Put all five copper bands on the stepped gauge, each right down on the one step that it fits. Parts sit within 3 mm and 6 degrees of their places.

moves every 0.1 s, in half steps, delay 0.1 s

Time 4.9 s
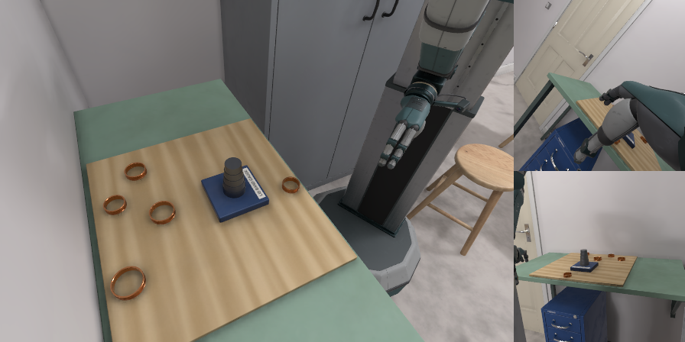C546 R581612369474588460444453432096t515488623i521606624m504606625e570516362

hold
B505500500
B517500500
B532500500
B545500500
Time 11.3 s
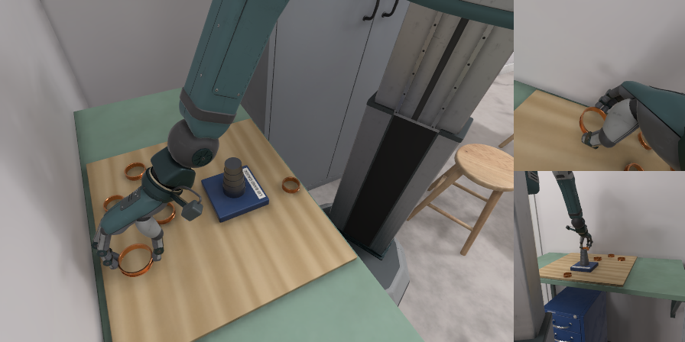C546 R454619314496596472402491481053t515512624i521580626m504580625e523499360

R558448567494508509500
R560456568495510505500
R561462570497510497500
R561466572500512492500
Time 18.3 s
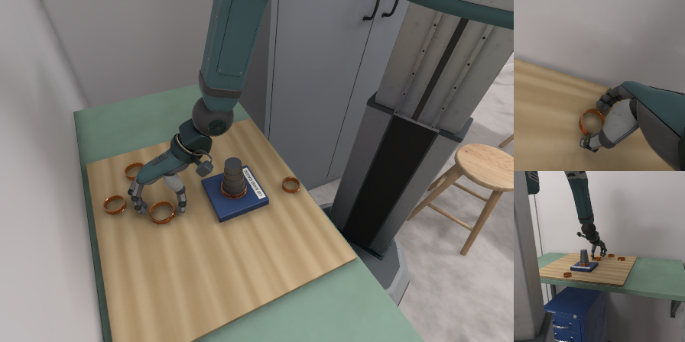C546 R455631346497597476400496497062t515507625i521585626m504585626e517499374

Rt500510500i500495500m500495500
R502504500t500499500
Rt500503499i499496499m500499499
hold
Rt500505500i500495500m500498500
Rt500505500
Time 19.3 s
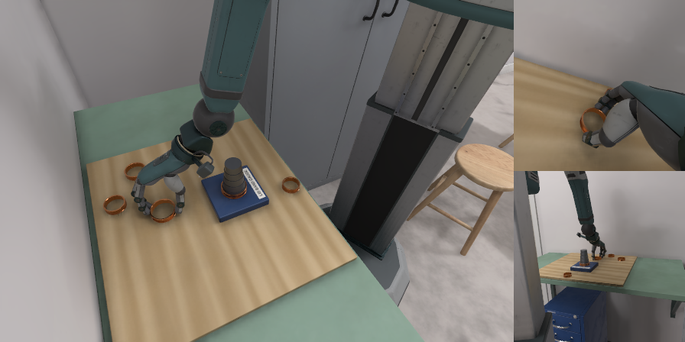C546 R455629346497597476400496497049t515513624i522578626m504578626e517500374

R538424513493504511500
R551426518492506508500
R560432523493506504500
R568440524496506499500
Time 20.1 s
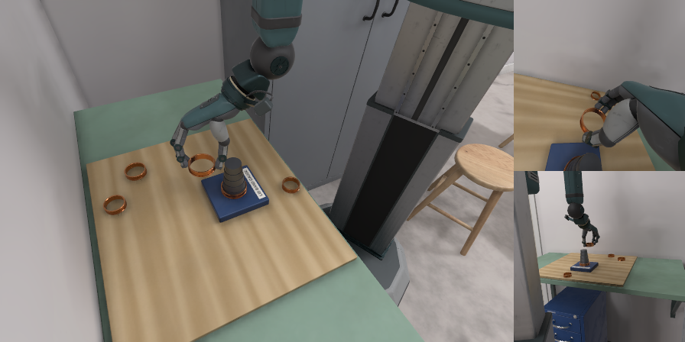C546 R480602356493595471400493503049t515513624i522578626m504578626e521469377

R564496524505496495500
R543506516
R523510507
R510508502
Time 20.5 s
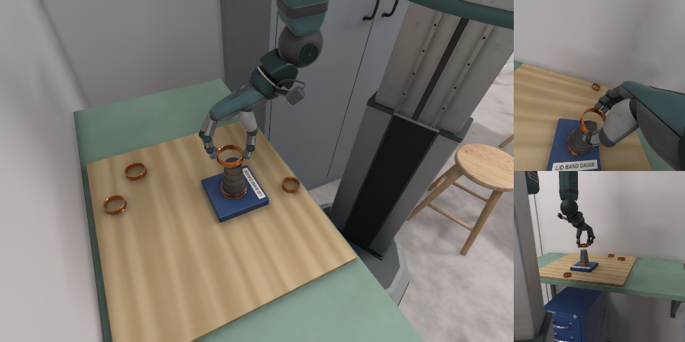C546 R492602361495596474400495501049t515513624i522578626m504578626e522465377

hold
hold
hold
R500518500498502501500
R500536500497502503500
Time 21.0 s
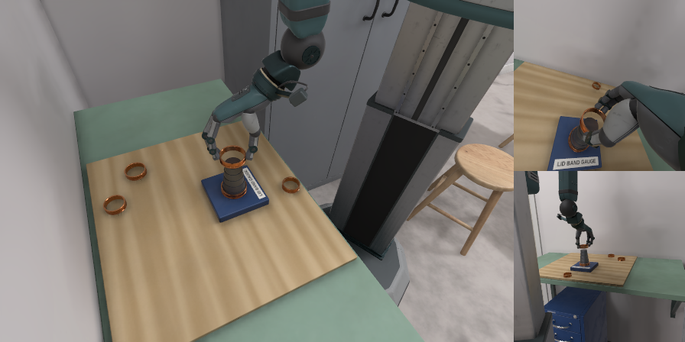C546 R493603361496596474400496501049t515513624i522578626m504578626e522466377

R500550500
R500558500
R500550502
R500534502
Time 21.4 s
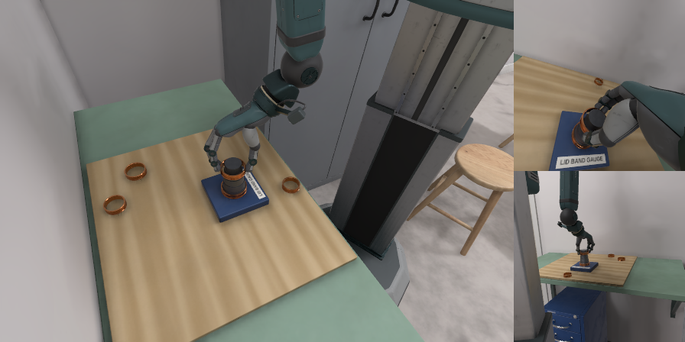C546 R493613361494596473400494502049t515513624i522578626m504578626e519477376

R500522500
R500516500
R500514500
R500514500
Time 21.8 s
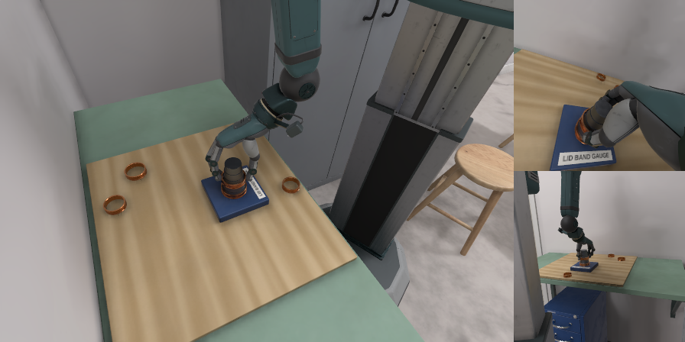C546 R493619361494596473400494502049t515513624i522578626m504578626e517483376

R500516500
R500516502t501504500i499497500
Rt500501500i500499500m500499500
R500502500t500499500i500501500m500501500
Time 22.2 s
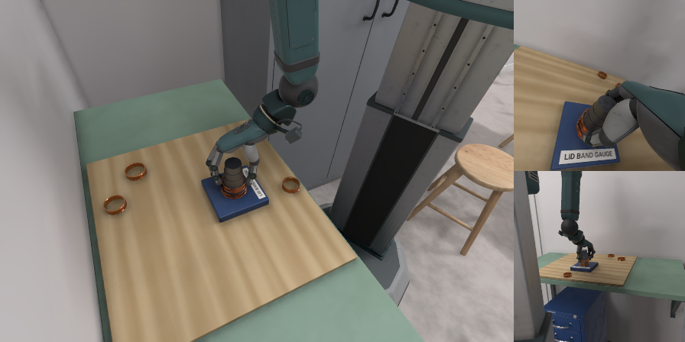C546 R493622361494596473400494502049t515513624i522578626m504577626e517486376

Rt500497500i500503500m500504500
Rt500495500i500505500m500506500
Rt500493500i500508500m500508500
Rt500497500i500505500m500505500
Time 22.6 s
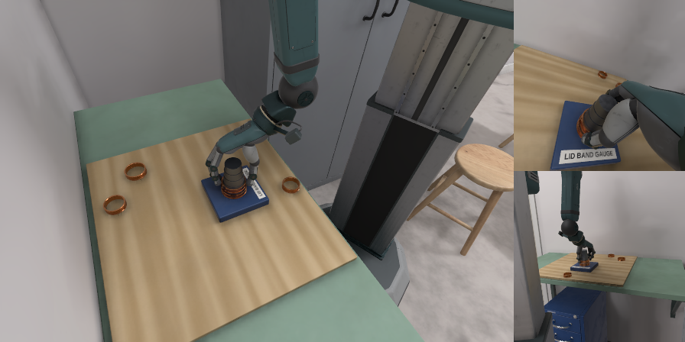C546 R493623361494596473400494502055t515511625i521581626m504581626e517487376

hold
hold
hold
R500476500
R500448500498502500500
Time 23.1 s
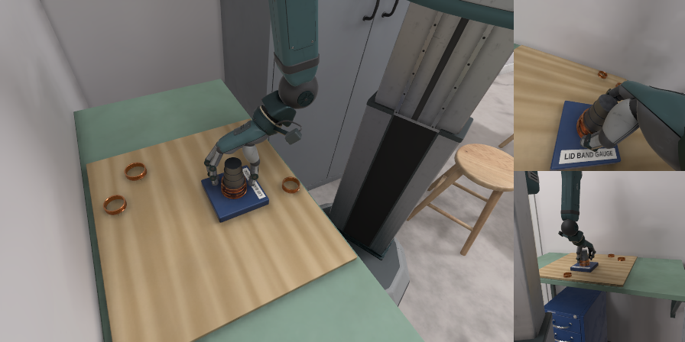C546 R493623361494596473400494502063t515507625i521586626m504586626e517487376

R498422501496504501500
R491408504496506501500
R478404507494510501500
R462408512491514502500
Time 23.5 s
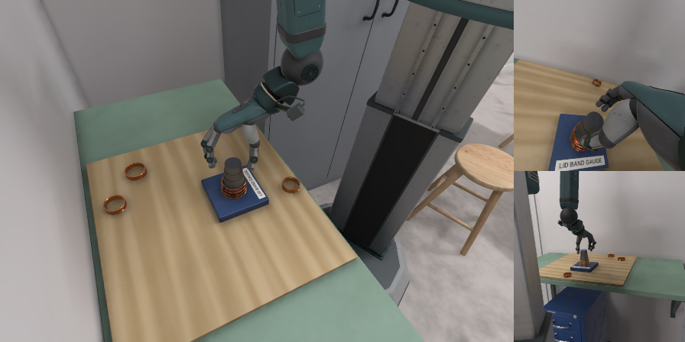C546 R492607361493595471400494505063t515507625i521586626m504586626e520471377

R438426518492514506500
R418450526498512508500
R405478529500508508500
R400504530504506509500
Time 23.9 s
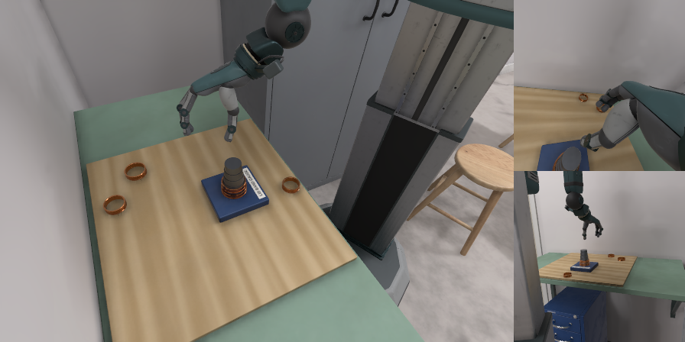C546 R479591365486594467402491515063t515507625i521586626m504586626e524458383

R400526530507504506500
R405542529508502502500
R411556528507502496500
R418566526508502492500
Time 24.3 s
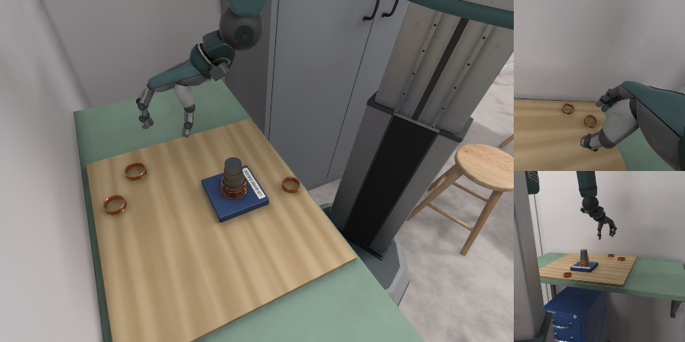C546 R457595371482594472402486517063t515507625i521586626m504586626e519466388

R426576526507502489500
R437582522505502489500
R453578518502502490500
R466568513501502494500
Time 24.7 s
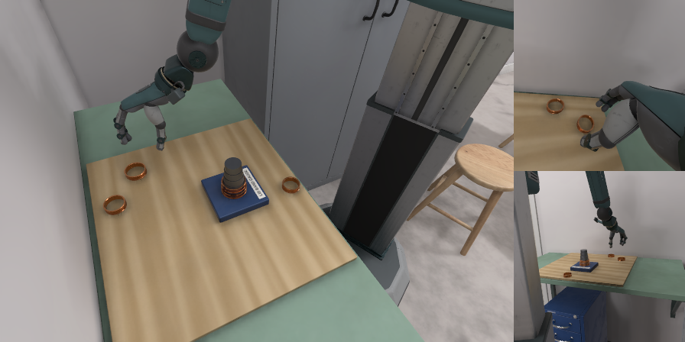C546 R441611376489597476402494518063t515507625i521586626m504586626e514484391

R482550508
R490532506
R497514503
R500504502
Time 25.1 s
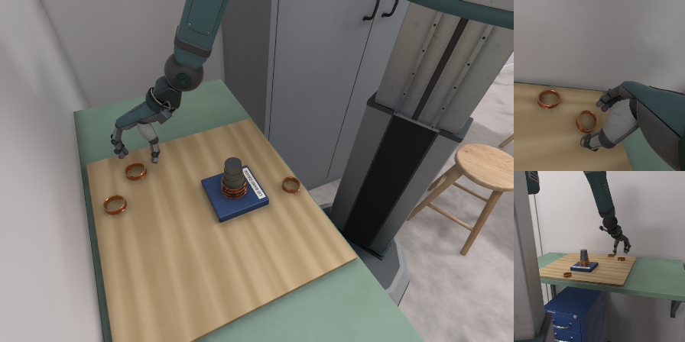C546 R436622377492597477402497519063t515507625i521586626m504586626e513497392

hold
hold
R491512496
R482526490
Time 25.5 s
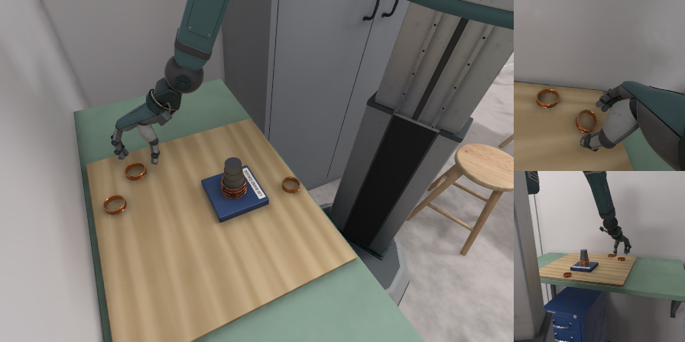C546 R436623378492597477402496519063t515507625i521586626m504586626e513497392

R482532490
R489534495t500506500i500497500m500494500
R494528499t500512500i500491500m500488500
R498518500t500512500i500490500m500488500
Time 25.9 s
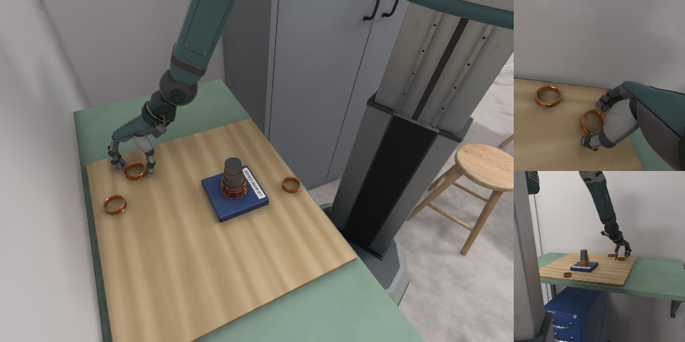C546 R432630376492597477402497519059t515510625i521584626m504583626e513507392

R500508500t500509500i500490500m500494500
Rt500498500m500499500
Rt500502499i500497499m500498499
Rt500505499
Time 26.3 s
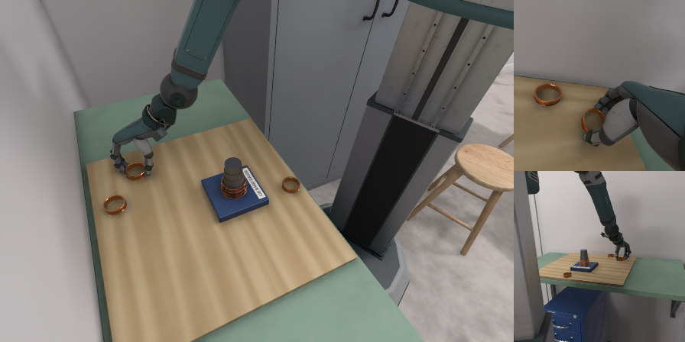C546 R432632376492597477402496519046t515515625i522576626m504576626e514509392

Rt501508499i499498499m500497499
hold
R502498499i499496500m500497500
R507482497500500500500t500505500
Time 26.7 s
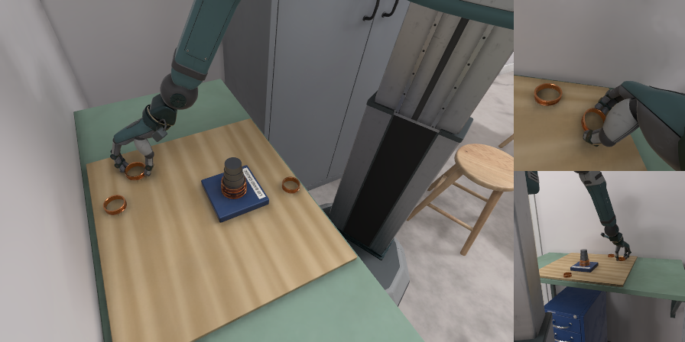C546 R432632376492597477402496519045t515516624i521577625m504575625e514509392

R513460497500500502500
R530442493499498506500
R548434489498498510500
R561436484497498512500
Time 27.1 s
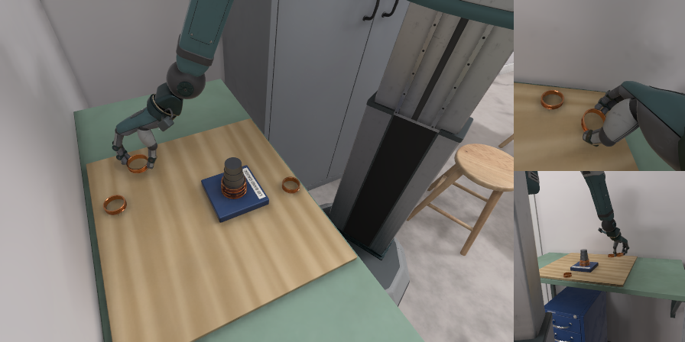C546 R437622375488596476402493518045t515516625i521576626m504575625e513499391

R570444482497496512500
R574452481496498509500
R577456479493498503500
R579462478495498497500
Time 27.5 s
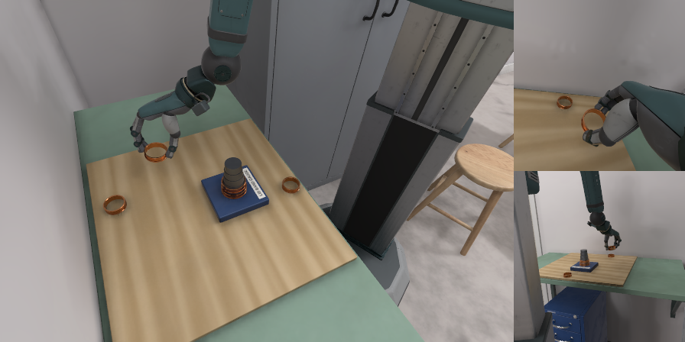C546 R452610371481594473402486517045t515516625i521576626m504575625e514483389

R582466476497496493500
R582470476498494489500
R582476476501492488500
R584482475502490490500
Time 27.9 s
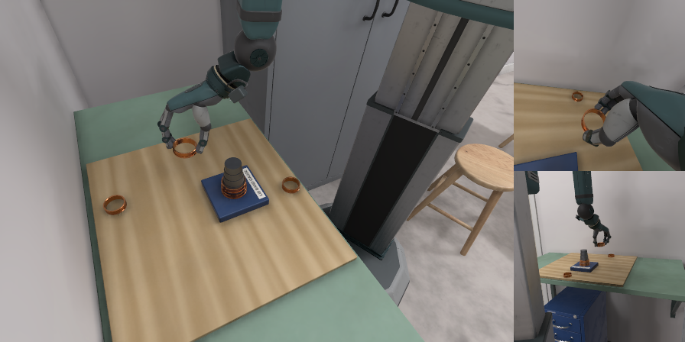C546 R470603367487595471401491514045t515516625i521576626m504575625e518471385

R584488475504488493500
R578496475506486493500
R565504478503488495500
R545508484502492499500
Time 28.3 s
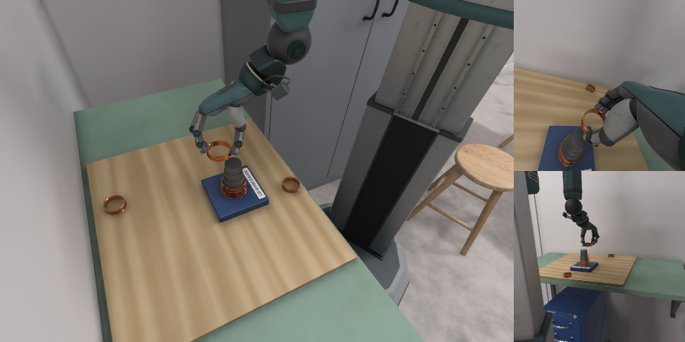C546 R488601362495596473400496504045t515516625i521576626m504575625e522464380

R527510492
R512506495500498500500
hold
hold
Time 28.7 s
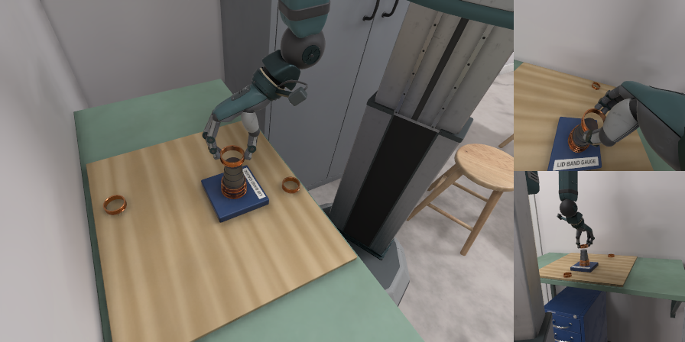C546 R493602361495596473400496501045t515516625i521576626m504575625e522466377

R500500500
R500502500
R501516502497506497500
R501528502493510496500
R500532500494508499500t499506499i501497499m500499500
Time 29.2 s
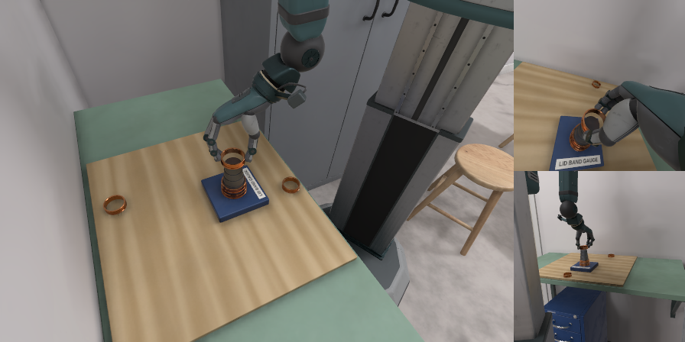C546 R493605361496596472400497504045t515516625i521576626m504575625e521467377

R498534500
R500532500
R500528500
R500522500
